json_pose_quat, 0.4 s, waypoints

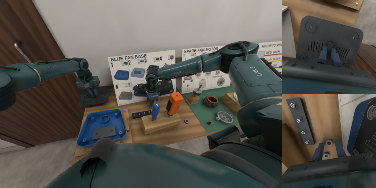R 447 -206 24, 0 0 -100, 100 -5 0, 37. L 614 119 59, 0 1 -100, 13 99 1, 15. Base. Head -19 46. Camera 106 -27 500, 66 -23 -72, -33 -94 0
{"right": {"position": [0.447, -0.206, 0.024], "rotation": [0.002, -0.726, -0.688, 0.001], "gripper": 0.037}, "left": {"position": [0.614, 0.119, 0.059], "rotation": [0.001, 0.063, 0.998, 0.004], "gripper": 0.015}, "base": [0.000, 0.000, 0.000], "head": [-0.338, 0.799]}

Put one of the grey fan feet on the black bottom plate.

{"right": {"position": [0.448, -0.205, 0.014], "rotation": [-0.001, -0.726, -0.688, 0.001], "gripper": 0.012}, "left": {"position": [0.534, 0.128, 0.093], "rotation": [0.000, 0.135, 0.991, 0.001], "gripper": 0.007}, "head": [-0.336, 0.798]}
